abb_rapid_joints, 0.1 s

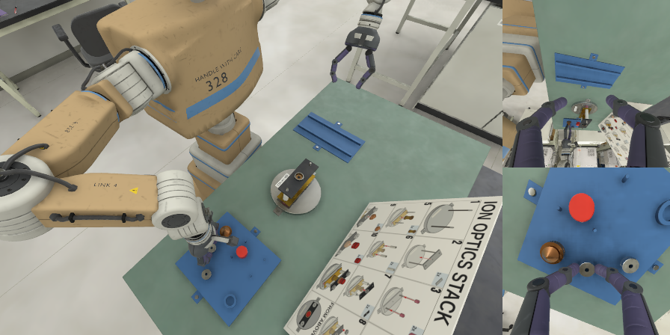R joints 122 62 -132 119 -70 4 -149, 320 -406 25, 0 0 -100, 36 -93 0, 21, tips 0 -18 146, 0 20 146. L joints 126 56 -112 113 -58 30 -15, 387 231 171, 7 -50 -87, 99 15 0, 60, tips 0 39 146, 0 -38 146. Torso joints 424. Base. Camera 518 -442 663, -34 41 -85, 81 58 -5
T_ROB_R: MoveAbsJ [122.2,62.2,-132.1,118.6,-70.4,4.4,-148.9], vmax, fine, tool0;
T_ROB_R: g_MoveTo 20.8;
T_ROB_R: Set_thumb [0.0,-17.9,145.8];
T_ROB_R: Set_index [0.0,19.6,146.5];
T_ROB_L: MoveAbsJ [125.8,56.3,-112.1,113.1,-57.9,30.0,-14.8], vmax, fine, tool0;
T_ROB_L: g_MoveTo 60.0;
T_ROB_L: Set_thumb [0.0,38.9,146.4];
T_ROB_L: Set_index [0.0,-37.7,146.1];
Set_torso [424.1];
Set_base [0.0,0.0,0.0];

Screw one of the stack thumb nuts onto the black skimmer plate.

T_ROB_R: MoveAbsJ [122.2,62.3,-132.1,118.7,-70.4,4.4,-148.9], vmax, fine, tool0;
T_ROB_R: g_MoveTo 4.9;
T_ROB_R: Set_thumb [0.0,-4.9,140.8];
T_ROB_R: Set_index [0.0,-0.4,138.5];
T_ROB_L: g_MoveTo 60.3;
T_ROB_L: Set_thumb [0.0,38.6,146.0];
T_ROB_L: Set_index [0.0,-37.3,146.2];
Set_base [0.0,0.3,0.0];
